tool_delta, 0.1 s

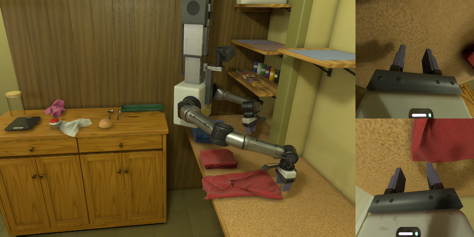R 535 802 1067, 0 100 0, -13 0 99, 50. L 512 767 1615, 19 98 -8, -77 10 -63, 40. Base. Camera 891, 1 39 92, 100 -2 0

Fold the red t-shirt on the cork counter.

R500498508498500500500 L500500500 B500500500
